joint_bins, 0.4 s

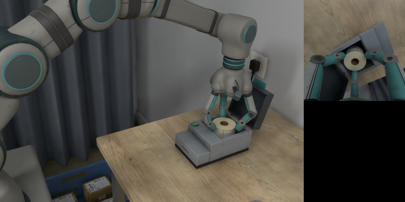R joints -13 39 13 61 -1 69 -107, 693 79 94, -3 -3 -100, -50 86 -1, 70, tips 0 -42 178, 40 23 178, -39 24 179. Camera 105 -579 668, 39 77 -51, 89 -45 0

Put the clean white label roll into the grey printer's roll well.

128 119 124 129 128 139 128 103 128 126 128 128 128 129 128 128 128
